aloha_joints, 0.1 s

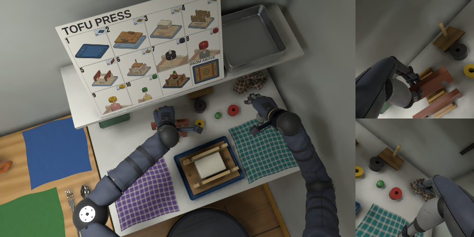R joints 31 38 -9 112 36 -96 21, 551 -310 175, 0 0 -100, 100 0 0, 96, tips 15 -12 123, 21 106 124, 4 106 125, -13 107 122, -28 104 102. L joints 89 19 -96 84 57 -63 63, 635 5 157, 0 0 -100, -98 21 0, 7, tips 15 -34 124, 24 -56 126, 6 -56 125, -10 -42 56, -22 -42 51. Torso joints 694. Base. Camera 341 84 1180, 28 -11 -96, -33 -94 1
[1.553, 0.330, -1.675, 1.467, 0.997, -1.106, 1.091, 0.08, 0.015, -0.034, 0.124, 0.024, -0.056, 0.126, 0.006, -0.056, 0.125, -0.010, -0.042, 0.056, -0.022, -0.042, 0.051, 0.540, 0.657, -0.164, 1.960, 0.626, -1.682, 0.362, 1.00, 0.015, -0.012, 0.123, 0.021, 0.106, 0.124, 0.004, 0.106, 0.125, -0.013, 0.107, 0.122, -0.028, 0.104, 0.102, 0.694, 0.000, 0.000, 0.000]

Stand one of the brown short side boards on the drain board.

[1.578, 0.334, -1.691, 1.517, 1.034, -1.069, 1.037, 0.00, 0.017, -0.047, 0.120, 0.022, -0.049, 0.124, 0.006, -0.051, 0.123, -0.010, -0.042, 0.056, -0.021, -0.041, 0.051, 0.545, 0.658, -0.164, 1.961, 0.628, -1.687, 0.362, 1.00, 0.015, -0.012, 0.123, 0.021, 0.106, 0.124, 0.004, 0.106, 0.125, -0.013, 0.107, 0.122, -0.028, 0.104, 0.102, 0.692, 0.000, 0.000, 0.000]
